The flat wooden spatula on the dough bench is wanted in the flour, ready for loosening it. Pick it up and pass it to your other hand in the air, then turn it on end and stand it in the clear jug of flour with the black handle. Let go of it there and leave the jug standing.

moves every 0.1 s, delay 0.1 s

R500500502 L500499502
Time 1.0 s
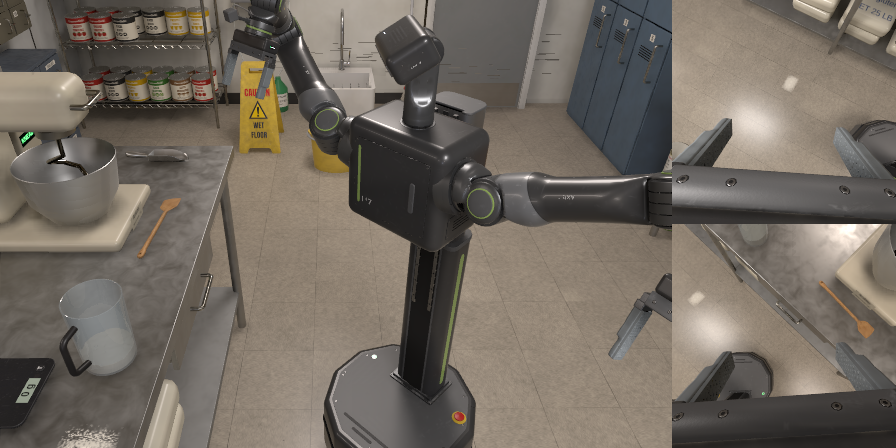C535 R444620560469590470425496566110e464608639 L598636356464590476459508591110e639616433

L500500502
L498505503501499501500
L494514503504497502500
L489524503507495502500e501518492
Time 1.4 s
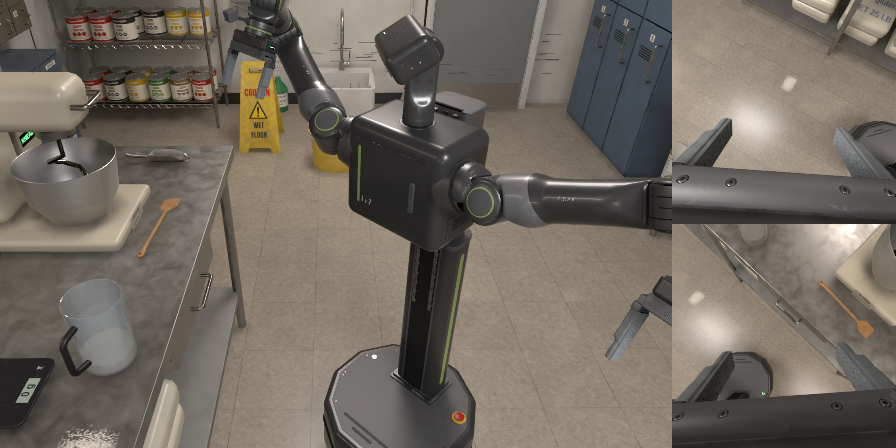C535 R444620560469590470425496566110e464608639 L597639357463590477457505590110e640619432

L483530505509493503500e501529486
L475533506509492503500e498538482
L467535506509491503500e492543479
L459532508509491503500e485546476
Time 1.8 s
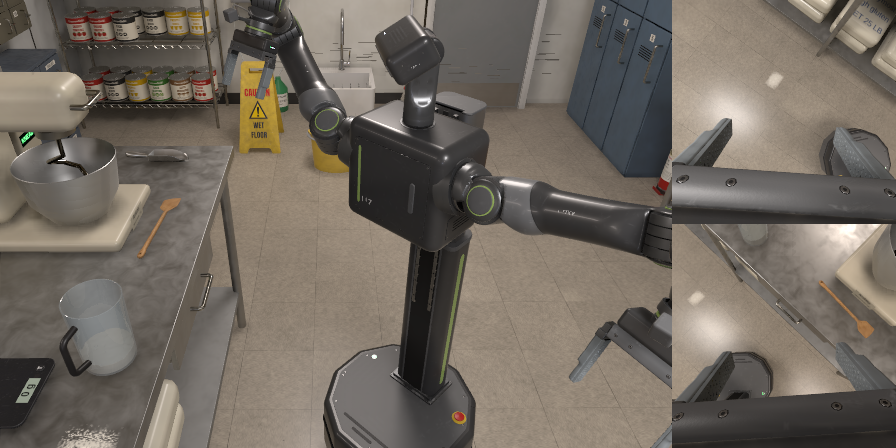C535 R444620560469590470425496566110e464608639 L586654358462591486446490584110e639635424

L451527510508491503500
L446520511506491503500
L445513512504491504500
L446507513502491504500
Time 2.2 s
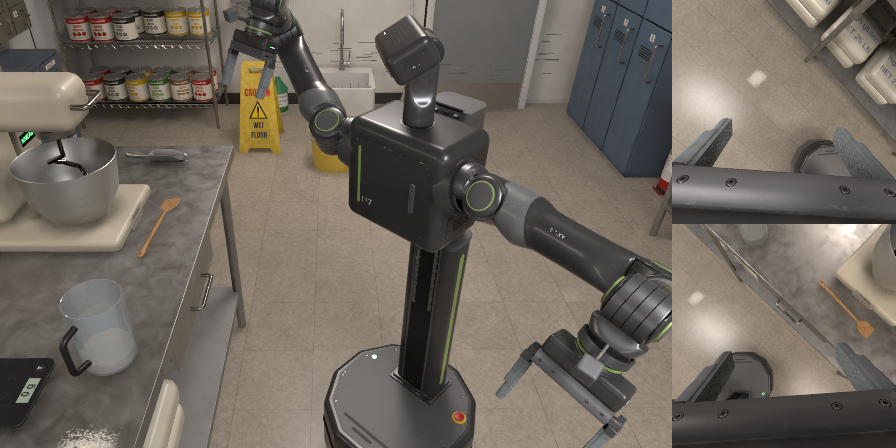C535 R444620560469590470425496566110e464608639 L562664362459591489436480574110e627653414

L452501513501492504500
L460497512501493504500
L470496511501495503500
L481497508500497503500
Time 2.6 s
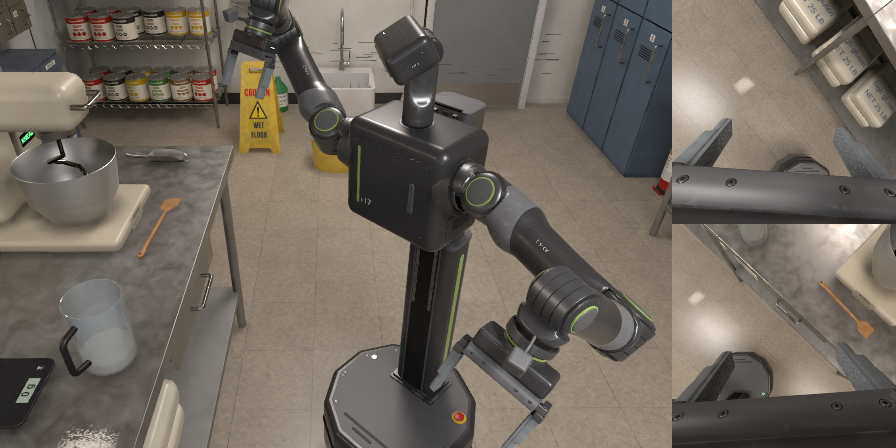C535 R444620560469590470425496566110e464608639 L544664367456589486429475566110e613662408

L492498504
hold
hold
hold
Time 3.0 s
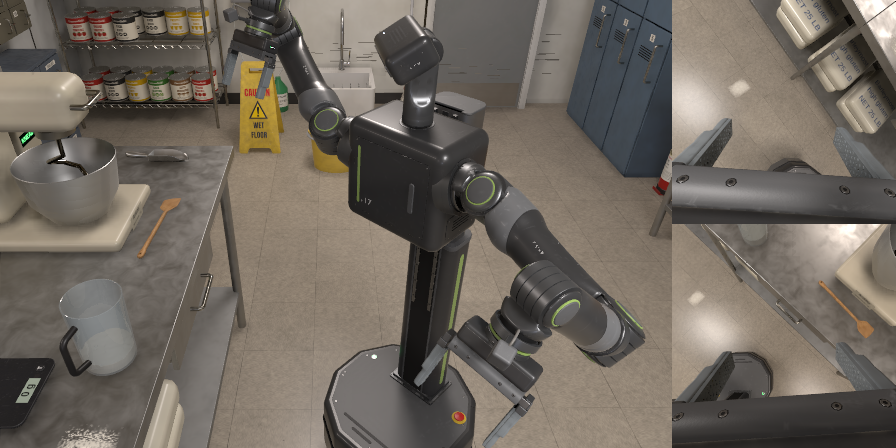C535 R444620560469590470425496566110e464608639 L542664368455588485429474565110e612663407

hold
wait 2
L501499503
hold
hold
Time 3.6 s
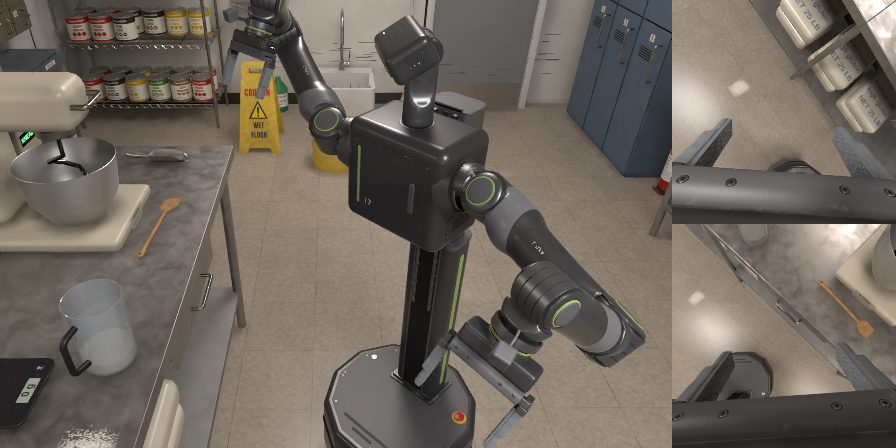C535 R444620560469590470425496566110e464608639 L542664368455588485429474565110e612663408

L501499501
R500500501
R496500498500498500500
R490501493499494499500
R483502488498491498500
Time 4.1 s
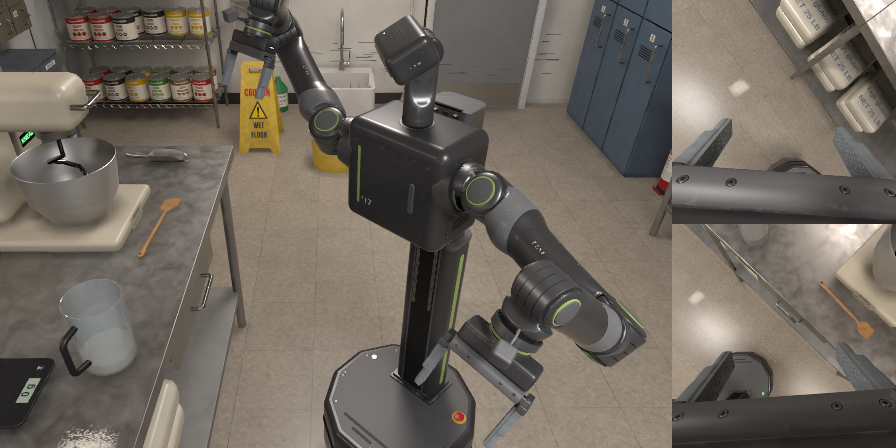C535 R443620559470590469423496564110e462608638 L542664368455588485429474565110e612663408

R475505484498488498500
R468508481498486498500
R462513478496485498500
R456519478495485499500
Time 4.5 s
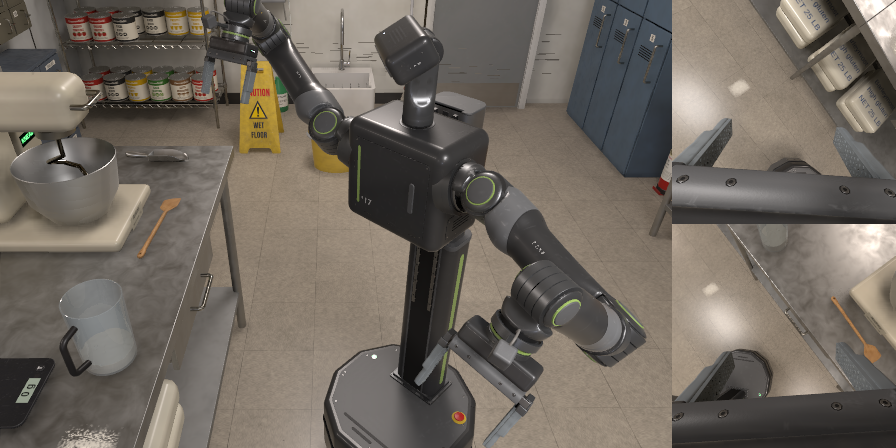C535 R430623550480590461412501547110e451612633 L542664368455588485429474565110e612663408

R449528479495485500500
R443538483494485500500e471526488
R441548489494487501500e470536490
R441559496495489503500e476538493
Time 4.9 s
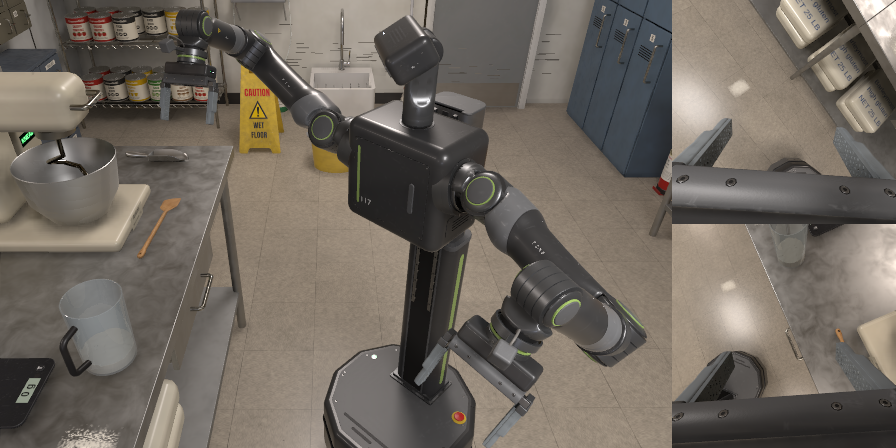C535 R407638541492587450403506525110e438624628 L542664368455588485429474565110e613663408

R444568505496491504500
R449575514497493504500
R456579523499495505500
R465580530501497505500
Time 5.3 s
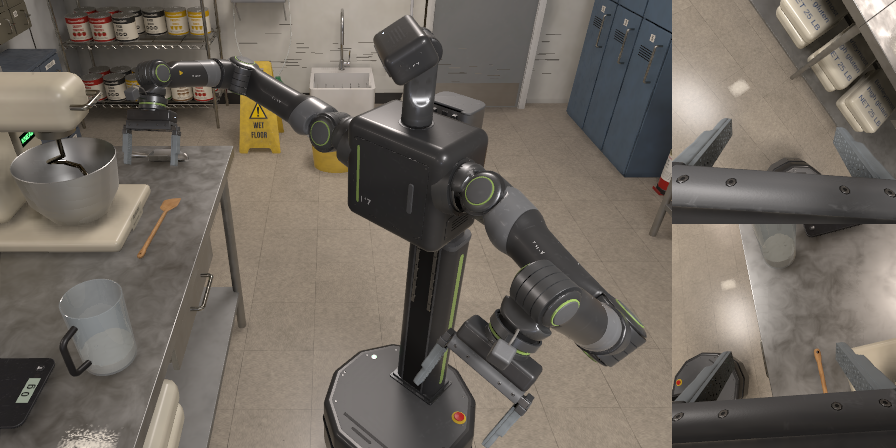C535 R382669544496583445401503512110e433641628 L542664368455588485429474565110e613663408

R474576534503497505500
R483568535504498505500
R490558534504498504500
R495547530504498503500
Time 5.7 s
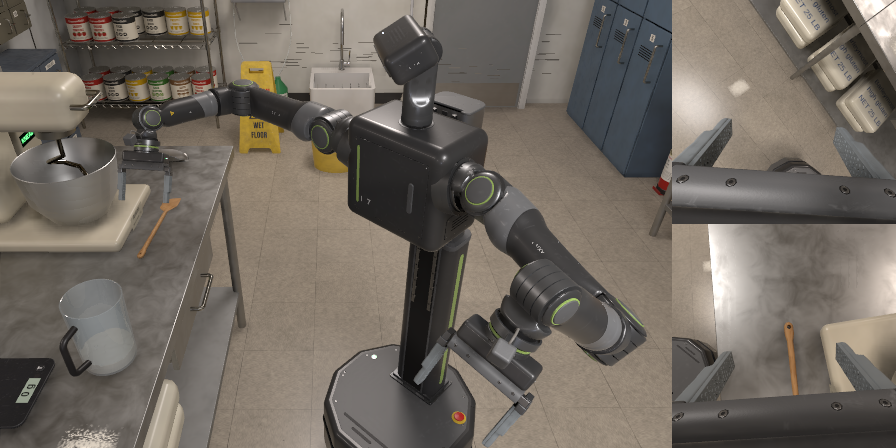C535 R371702559493585448400496507110e435655631 L541663369455588485429474565110e613663408

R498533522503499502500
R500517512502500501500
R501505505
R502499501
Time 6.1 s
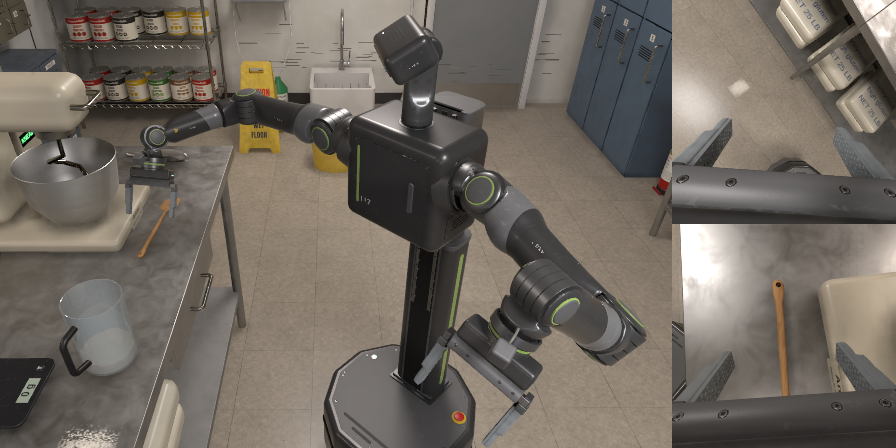C535 R369715567492587451400493505110e436660632 L541663369455588485429474565110e613663408

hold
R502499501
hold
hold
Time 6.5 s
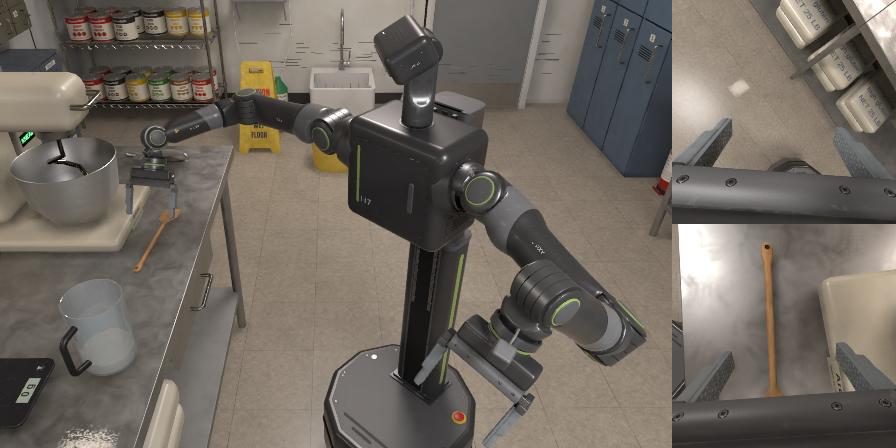C535 R370715567492587451400493506110e436660632 L542663368455588485429474565110e613663408

R504502487500500500460
R507507472500500500460
R507511461499501501460
R506513457499501501460
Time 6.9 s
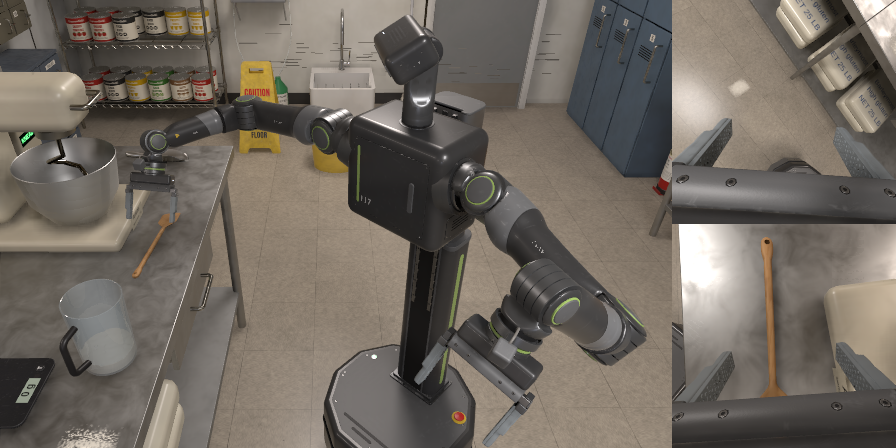C535 R371717558492587451400493506100e434671628 L542663369455588485429474565110e613663408

R503515467500501501460
R501517481500501501460
R501514491500500500466
R501508496
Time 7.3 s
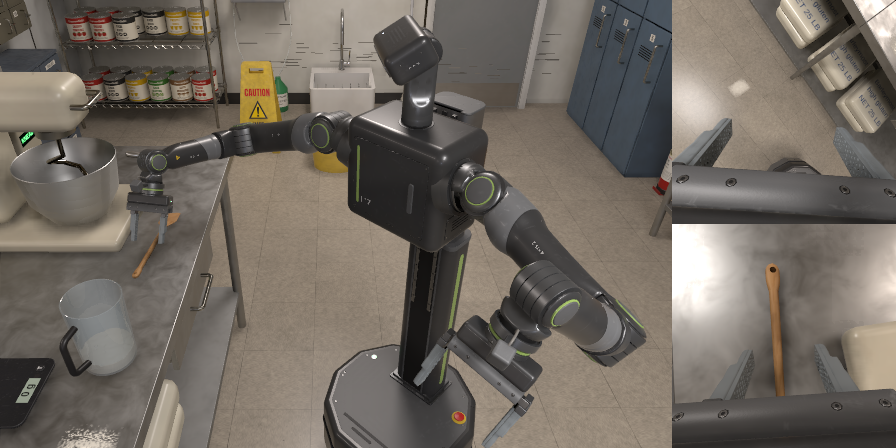C535 R372724545490587451401493507050e433684619 L541664368455588485429474565110e613663408

R501503498
hold
hold
hold
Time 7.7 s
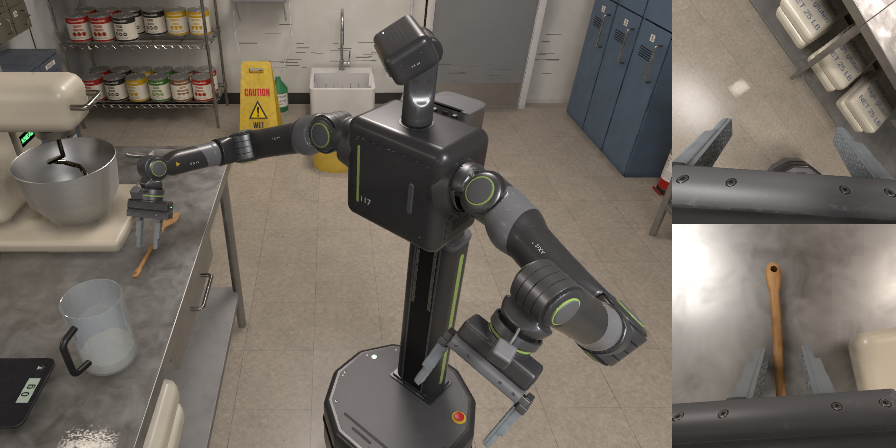C535 R372726544490587451401493507036e433685618 L542664368455588485429474565110e613663408

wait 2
R501499502
hold
R501499502
hold
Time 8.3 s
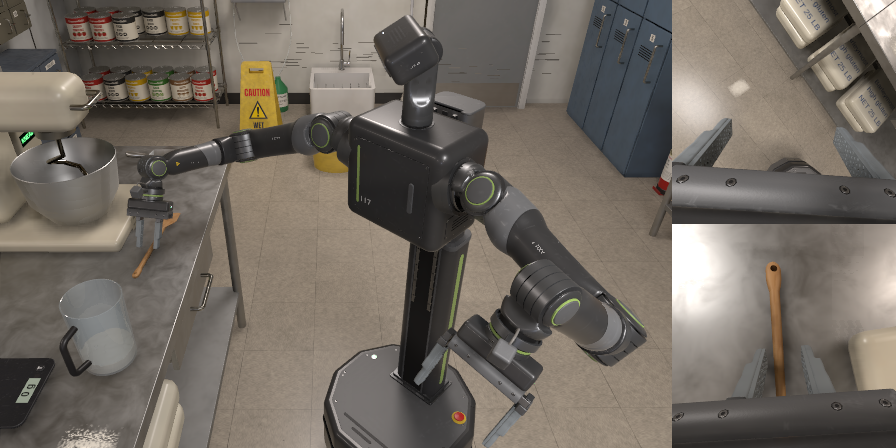C535 R372726545490587451401493507036e433685619 L542663368455588485429474565110e613663408

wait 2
R501500501
R501503501
R501505500
R501505500
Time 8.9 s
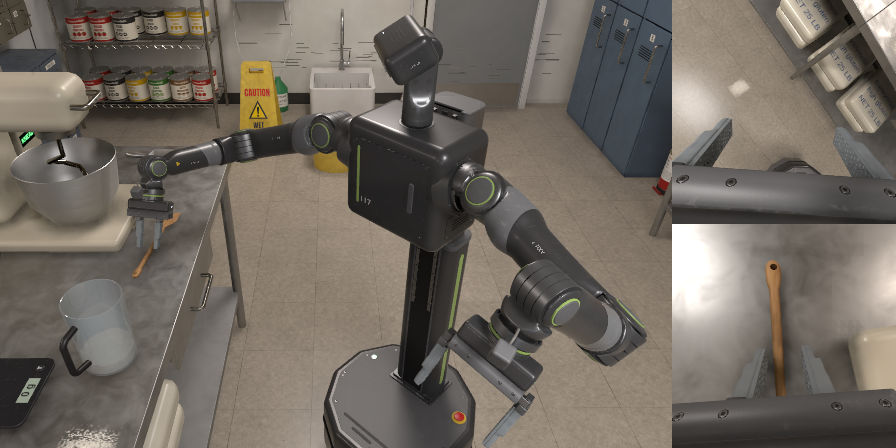C535 R372727545490587451401493507036e433686619 L542663368455588485429474565110e613663408

R501504501
R501505501
R501499501
hold
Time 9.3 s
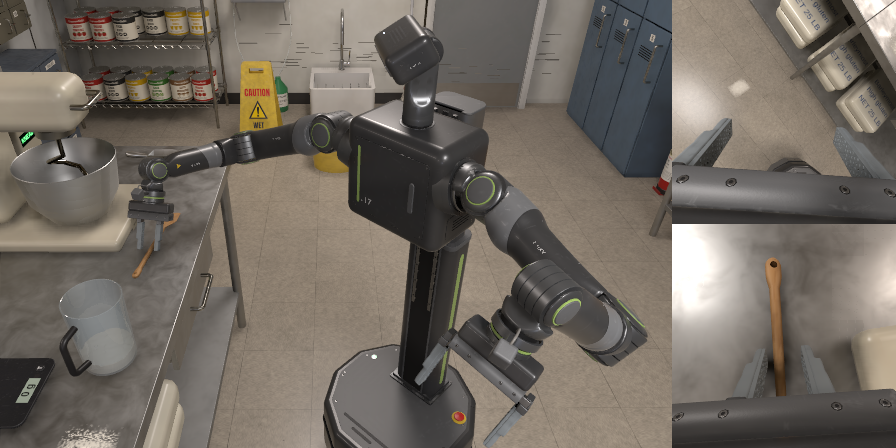C535 R372728545490586451401493507036e433686618 L542663368455588485429474565110e613663408

hold
hold
hold
hold
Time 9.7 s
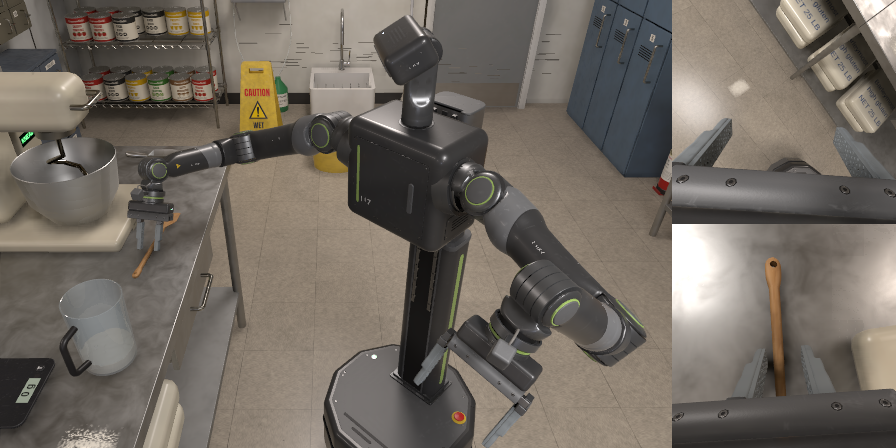C535 R372728545490587451400493507036e433686619 L542663368455588485429474565110e613663408

R501499501500500500464
hold
hold
hold
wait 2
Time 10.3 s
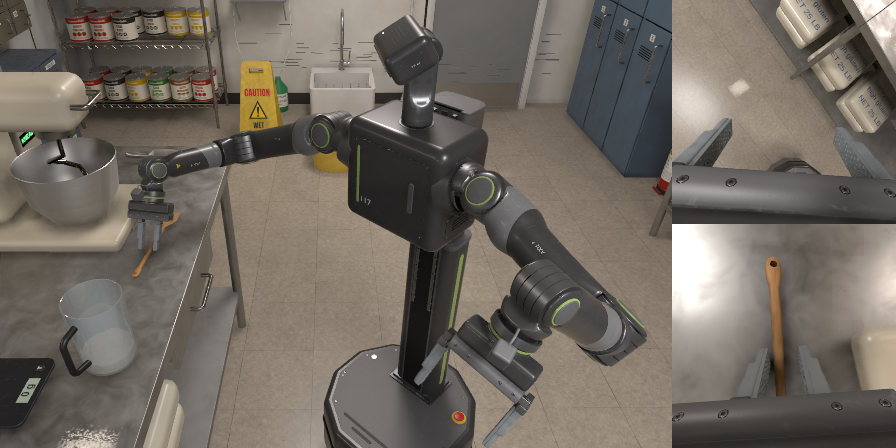C535 R372728545490587451400493507016e433686619 L542663368455588485429474565110e613663408

hold
hold
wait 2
R501496501 L484501497504495505460
R501490500 L465503494508491510460
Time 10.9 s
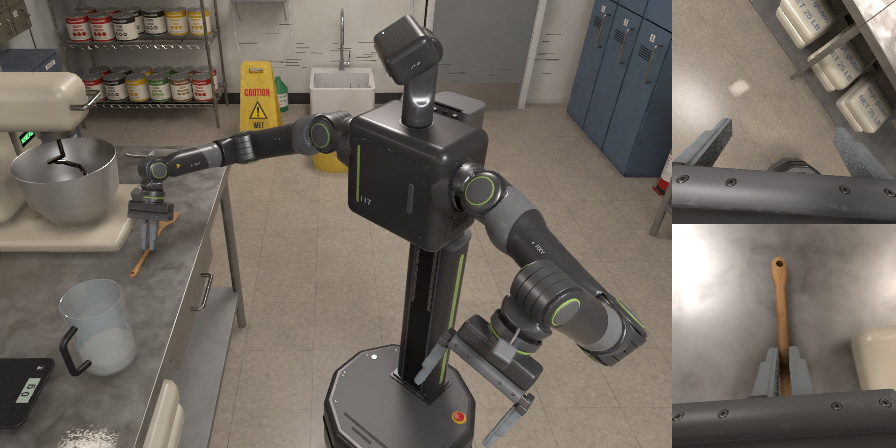C535 R372727545490587451400493507010e433686619 L541663368454588485428473564110e610664407

R500483499 L451505493511489512460
R500475498500499501500 L444504495513487513500
R502465491500497503500 L441503500513487512500
R506458480500494506500 L442501504513488511460
